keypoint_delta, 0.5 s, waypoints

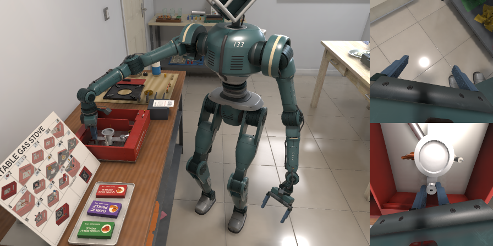R -435 757 1104, 0 100 1, 18 0 -98, 25. L 436 1149 964, -41 84 -34, -60 2 80, 110. Base. Camera 1618, 0 53 85, 100 1 0

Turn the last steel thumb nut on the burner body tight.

R500501500522500468474500531 L500500500 B500500500
